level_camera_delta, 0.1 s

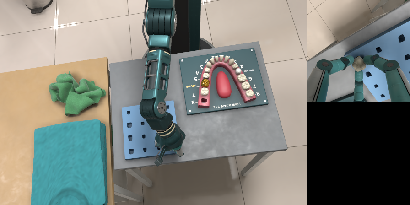R -65 1061 252, -1 100 0, -59 0 81, 25, tips 0 -21 153, 17 10 153, -19 11 153. Base. Camera 1110, -12 92 37, 99 12 0

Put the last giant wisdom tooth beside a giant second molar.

R500492500500500500484t500507496i490494494m510494494 B500500500
